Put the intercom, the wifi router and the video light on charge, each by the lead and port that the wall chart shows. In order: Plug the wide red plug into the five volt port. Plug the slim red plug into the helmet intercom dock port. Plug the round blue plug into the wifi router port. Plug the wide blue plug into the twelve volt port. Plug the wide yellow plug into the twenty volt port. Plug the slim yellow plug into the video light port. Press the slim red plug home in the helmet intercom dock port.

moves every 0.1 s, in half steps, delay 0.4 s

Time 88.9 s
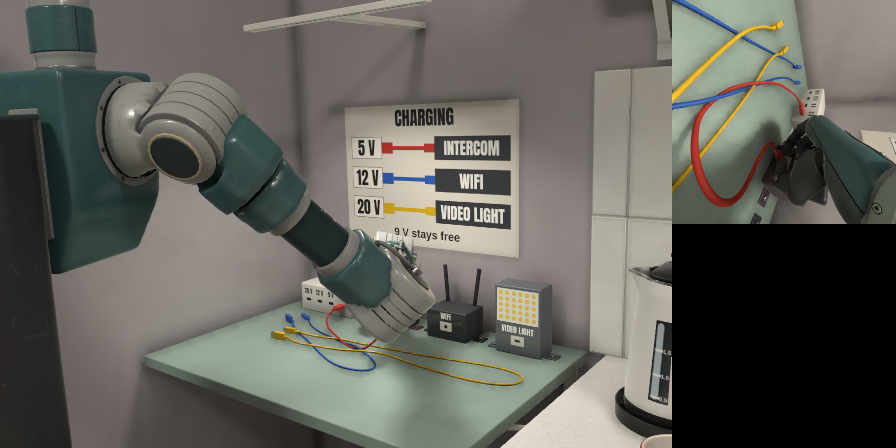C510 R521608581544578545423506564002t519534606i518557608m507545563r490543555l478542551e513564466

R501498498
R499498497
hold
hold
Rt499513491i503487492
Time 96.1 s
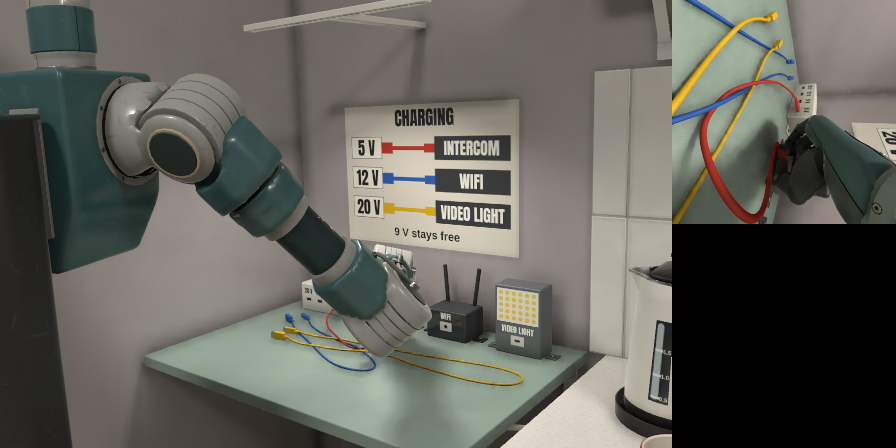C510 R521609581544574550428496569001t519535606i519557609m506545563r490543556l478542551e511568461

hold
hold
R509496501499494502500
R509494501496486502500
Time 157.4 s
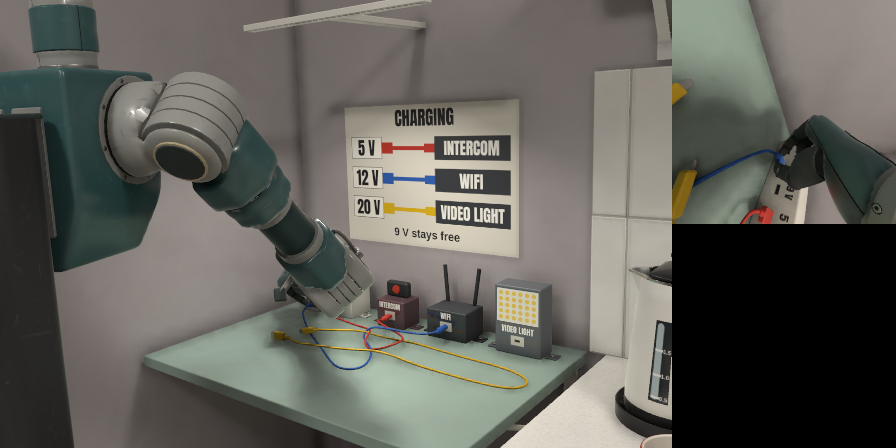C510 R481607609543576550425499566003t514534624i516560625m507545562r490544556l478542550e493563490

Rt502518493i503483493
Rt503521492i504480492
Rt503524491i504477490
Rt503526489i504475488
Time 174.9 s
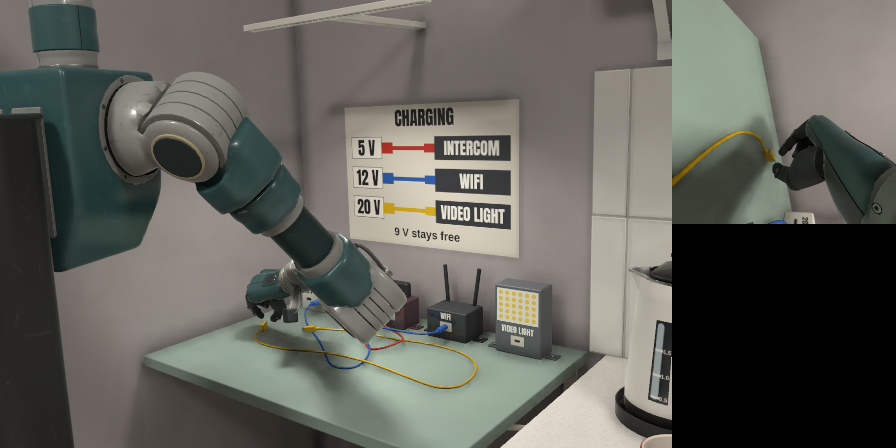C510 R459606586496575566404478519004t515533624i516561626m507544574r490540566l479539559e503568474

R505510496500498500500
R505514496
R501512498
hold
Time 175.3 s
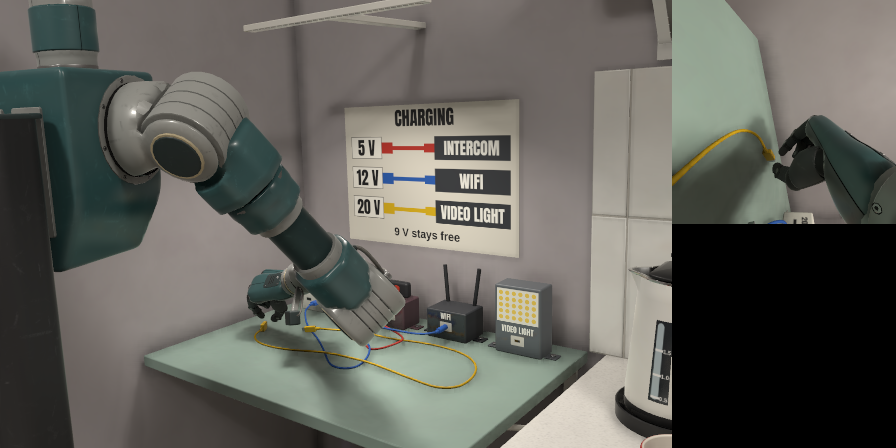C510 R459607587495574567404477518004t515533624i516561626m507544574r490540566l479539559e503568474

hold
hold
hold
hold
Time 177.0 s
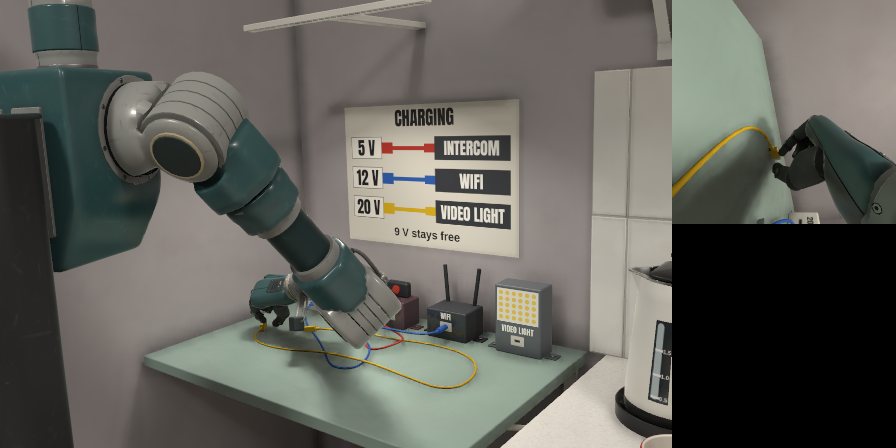C510 R460609586493574567405475517004t515533624i515561626m507544574r490540566l479539559e502569474

R487510499
R488510500
hold
Rt502504499i501495499m500500499r500500499
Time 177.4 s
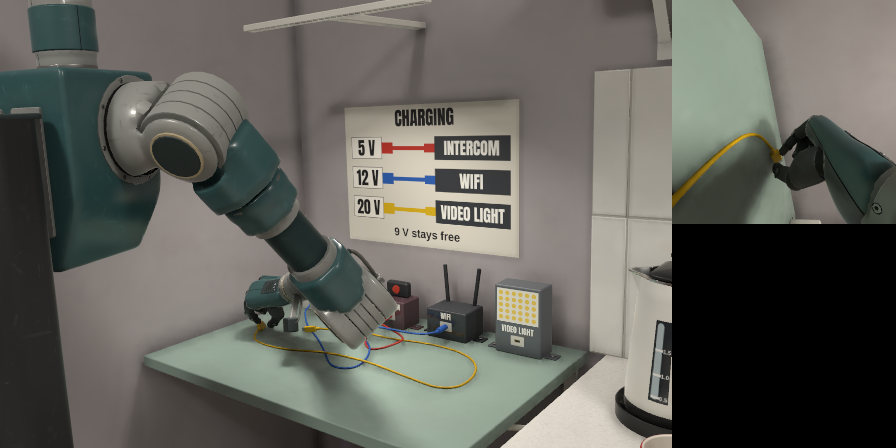C510 R457610587493574567404475517005t515533624i515562625m507544574r490540566l479539559e500569475

Rt503509498i502491498m500500497r500500497l500500497
Rl501500497
Rm500500497r500500497
Rt502505499i500494498m500500497r500500497l501501498
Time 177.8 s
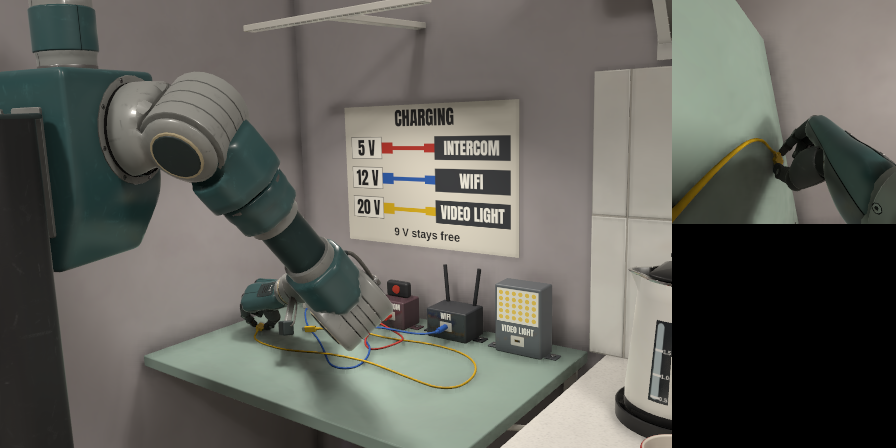C510 R455611587493574567404476517004t514533624i515561625m507544574r490540566l479539559e499570475

Rt503503499i500496498m500500497l500500498
Rt503502500i500497499m500500497r500501498l500500498
Ri500498500l500501499
Rt503504499i501496499l500501500
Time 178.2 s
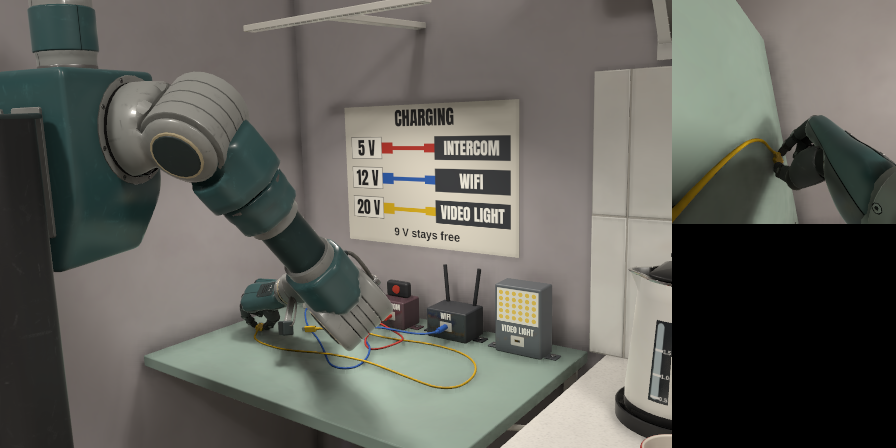C510 R455611587493574567404476517002t514535624i516560625m507544571r490540563l479539556e499570475

R497502498498500499500t502503499i500497499
R497502498498500492500t503502500i500498499m500500501r500500501
R494504499497500485500t502501500m500500502l500500501
R494504499496500479500t503502500i500497499
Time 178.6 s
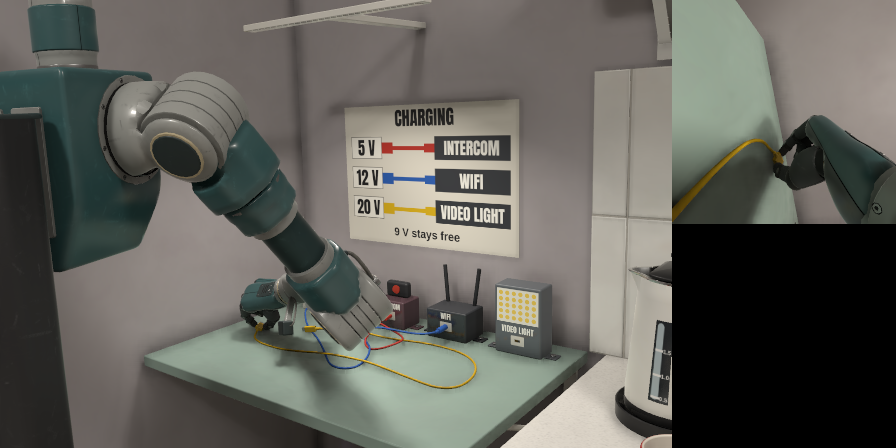C510 R455611587493574567404476517003t514534624i516561625m507544567r490541560l479540554e499570475

R494504499495500476500
R496504500495500476500
R496504500496500479500
R497504498496500486500
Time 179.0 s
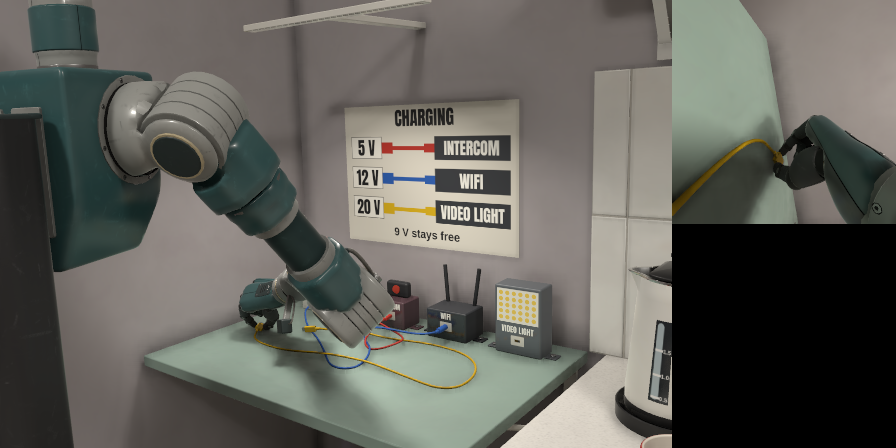C510 R455612587497575566403481517004t514534624i515561625m507544568r490541561l479540555e500569476

hold
R499502497499500497500
hold
hold
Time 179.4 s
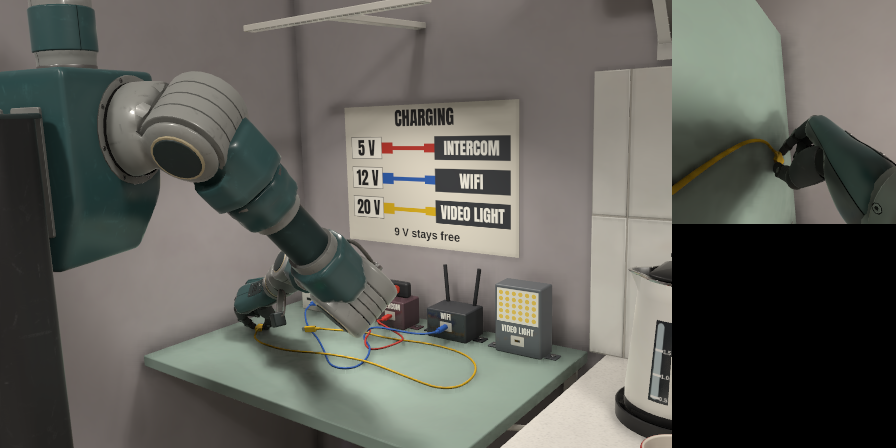C510 R454612588508577564402496517004t515534624i515562625m507544569r490541561l478540555e501566479

Rt503505499i501493499m500500499
Ri501492498m500500498r499501498l500500499
Rt503506499m500500497l500500498
Rt503506498r500501498
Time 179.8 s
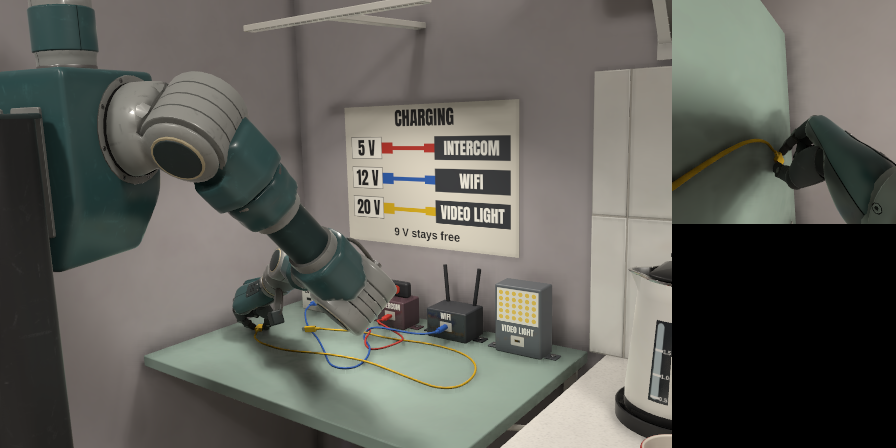C510 R454612587510577563402499517004t515534624i515562625m507544569r490541561l478540555e501566480

Rm500500498r500501498l501501498
hold
hold
R498478499
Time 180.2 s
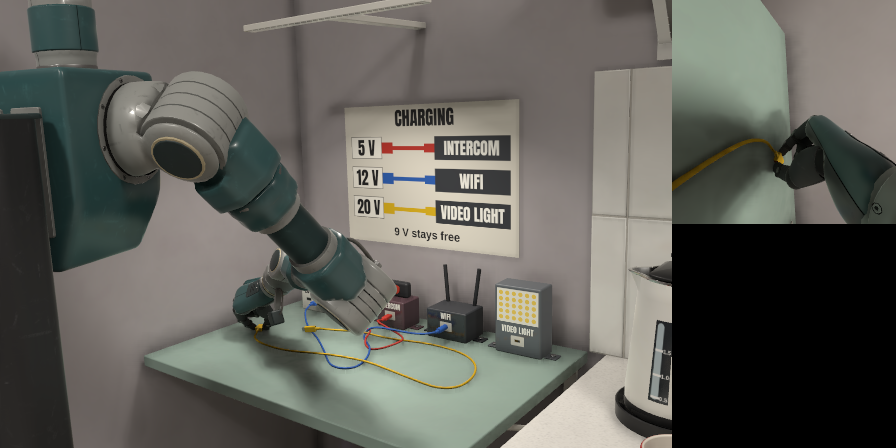C510 R454612587510577563402499517003t515534624i515561626m507544567r490542559l478541554e501566480

R501458503498502499500t503513496i502485495
R517446526498516499500t503523491i504477490
R532454551497532498500t501517494i503484494m500501499r500500499
R542466571497546498500t500512495i502489495m500501498l500500499
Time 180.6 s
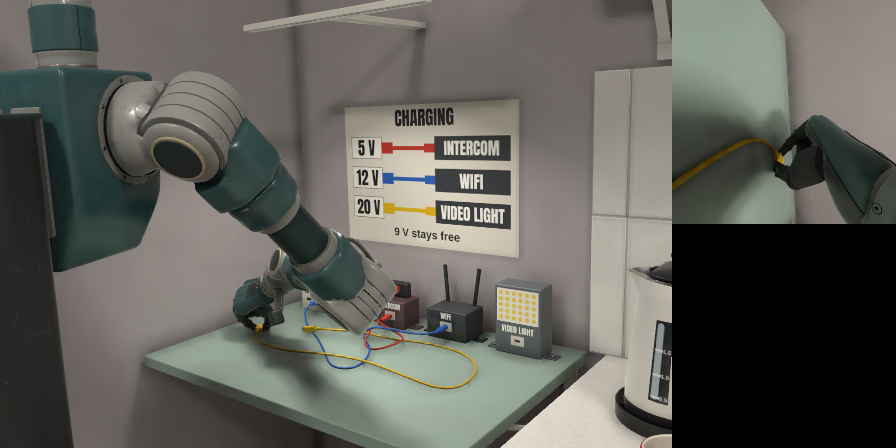C510 R455612587510577563402499517003t515534624i515561625m507544565r490542558l479541552e501566480

R545478573498548499500t498494503i499506503m499499510r500498509l500498507
R528490547501532498500t498497503i499504503r500498509
R511494516t498499502i499502502
R499498497501502498500t499504500i500497500
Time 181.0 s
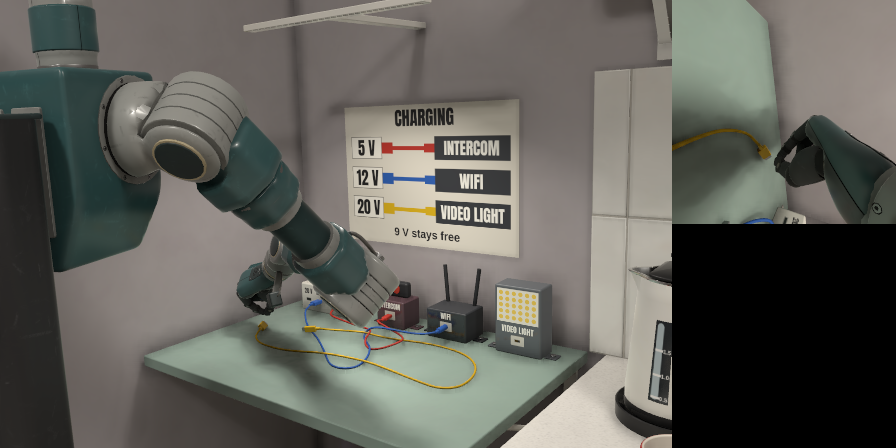C510 R459604592517578561404500528000t518542622i517552623m507544565r490542557l479541552e501564483

R499498497t500505500i501495500
Rt500508497i501492497m500500499
Rt502520492i504480491m500500497r500500497l500500498
Rl501500497
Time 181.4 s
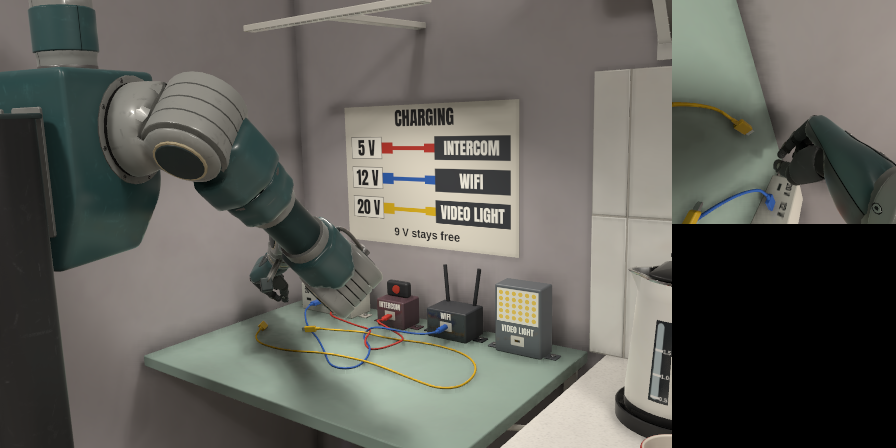C510 R465601602531578555412501548000t515539625i516556626m506543574r490540566l479539559e497562488

Rt501510497i502491497m500500497r500500497l501501497
R498498496t501503499i501497499r500500498l501500498
R489484487t500499499i500501500
R477466475t500490500i499509501m500500502r500500502l500500502
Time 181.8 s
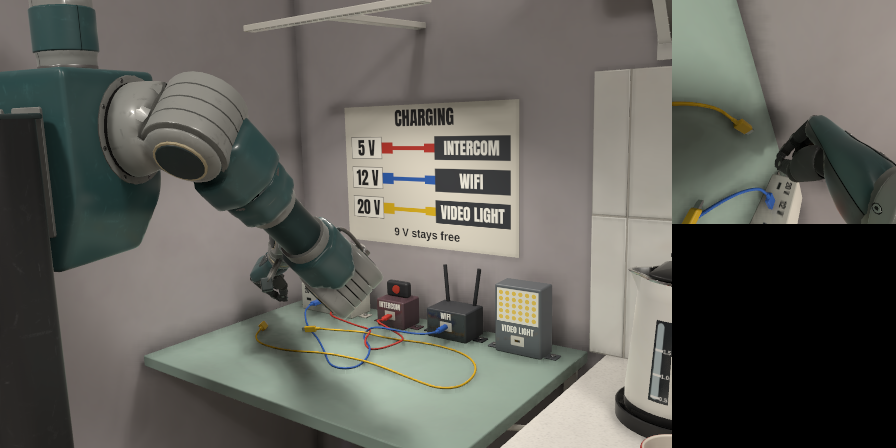C510 R466601602531578555413501549000t515543624i517552625m506543573r490540565l478539559e496562489

R472458469t500483500i498515500m500500504l500499504
R475464471t500484500i498514500m500500502r500500502
R484478484t500490500m500500502r500500502l500500502
hold
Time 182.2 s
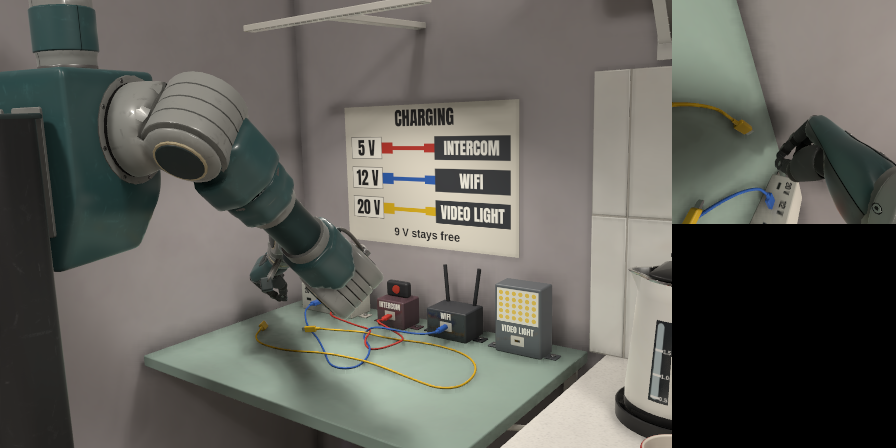C510 R465600601531578555413501549000t515542624i517554626m506543570r490540562l479540556e497563488

hold
R498500499i500501500
hold
R497502494501496503500t500504500i500495500
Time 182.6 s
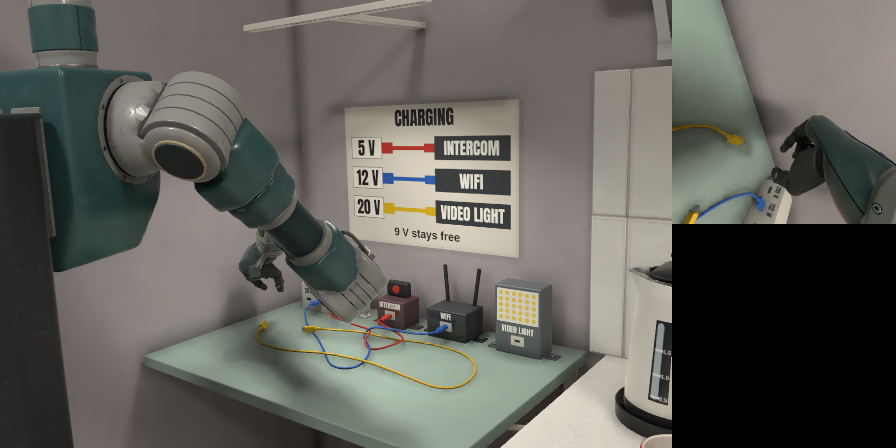C510 R461593596531577555413501548016t515525624i515568626m506543574r490540565l479539559e498563486

R497512482506484510500t500510500
R498522468508474518500t500510500i500494500
R498528460509466524500t501503500i501494500
R497530461511466525500t500503500
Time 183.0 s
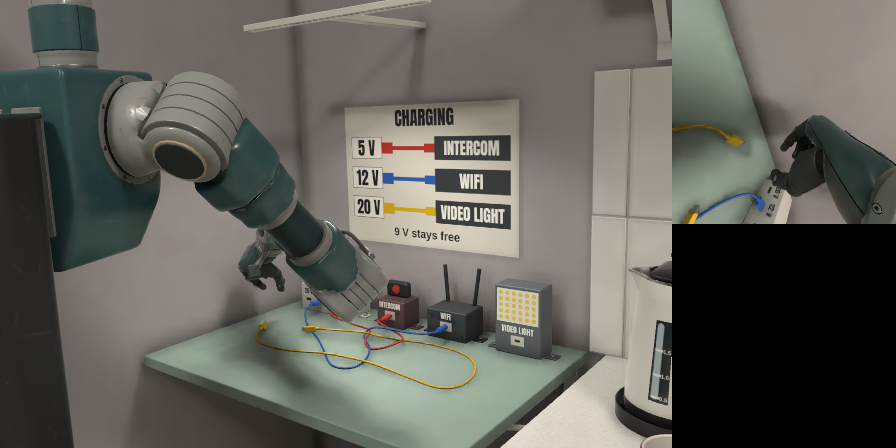C510 R461593596531578555412501548018t515524624i515570626m506543575r490540566l479539560e498563486

R498532468510470522500t501503499i501495498m500500499
R496534479508476518500t500499500i500499500m500501500
R495532493t500499500i500499500
R495530501502494504500t501506498i501493498m500500499r500500499l500500499
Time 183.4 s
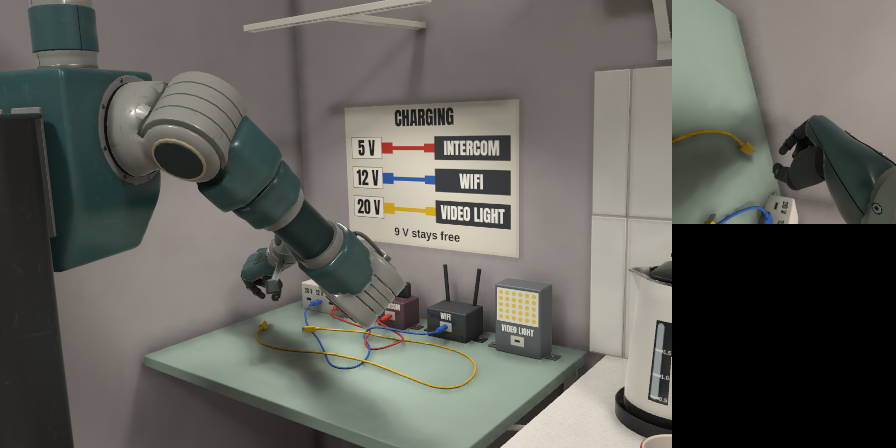C510 R460597591510577563406487531005t515532624i516562626m506543575r490540566l479539560e504564480

R496518502t501514496i502486495m500500497r500500497l500500497
R498504499500500500500t499500501i499503501m500499500r500500501l500499500
Rt499498501i499502501m500500501r500500501l500500501
Rt500495502i499507502r500500502
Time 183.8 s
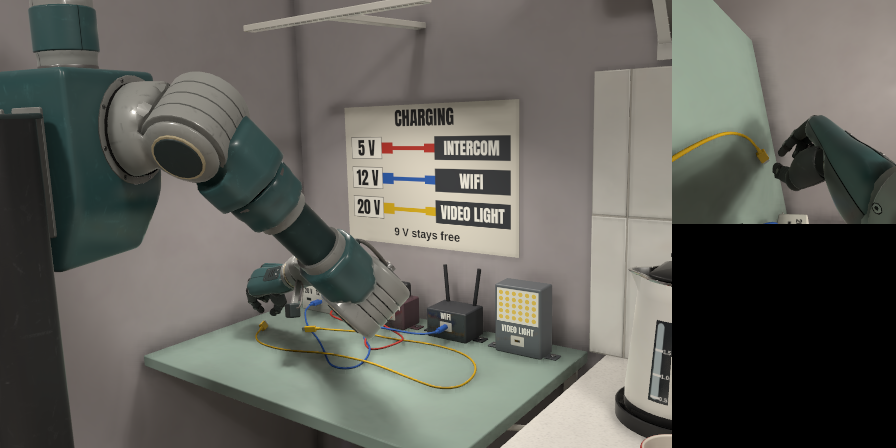C510 R459604587493575566404476517003t515533624i516559625m506544574r490540566l479539560e505566475

Rt500496501i499506501
R498504499500502500500t500496501
R500508500501504498500
R501510498501504498500
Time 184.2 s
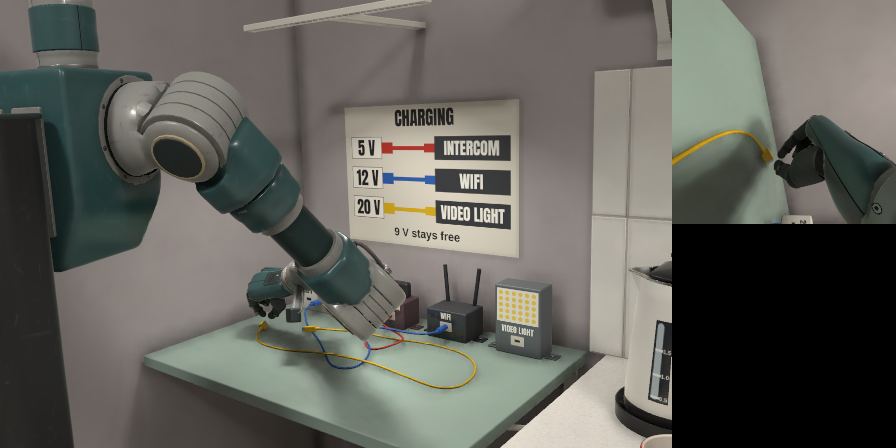C510 R459606588493574567404476517000t515537623i516556625m506544574r490540566l478539559e503567476

R499508497
R497508498
R496508500
R496508500
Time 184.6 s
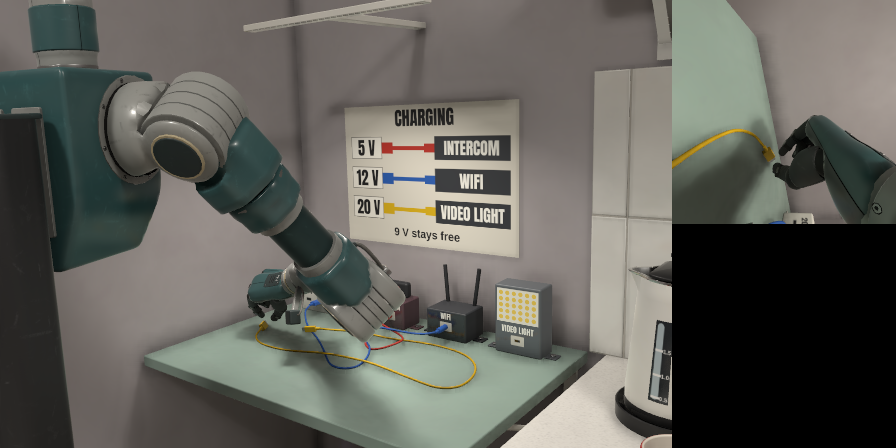C510 R459607588495574567405477518004t515533624i515561626m506544574r490540566l478539560e503567475

R496508500
R494506499
R491508499
R491508499
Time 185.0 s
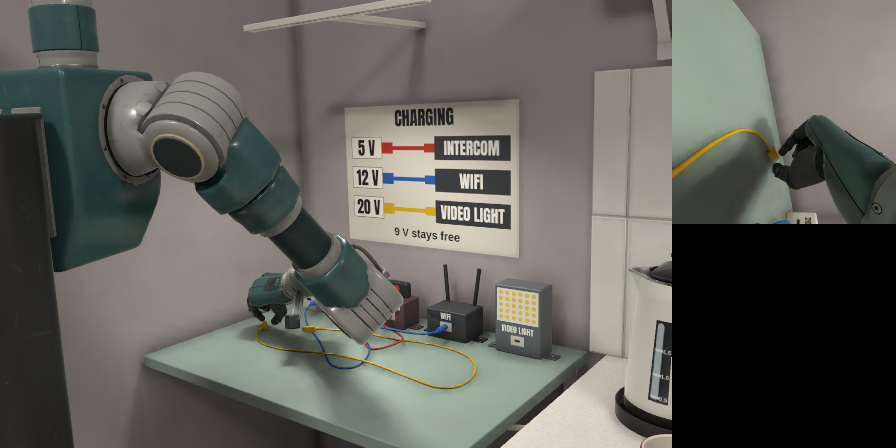C510 R459609588495574567405477519005t515533625i515561626m506544574r490540566l478539560e502568475

R490508501
R490502501
R488502500
hold
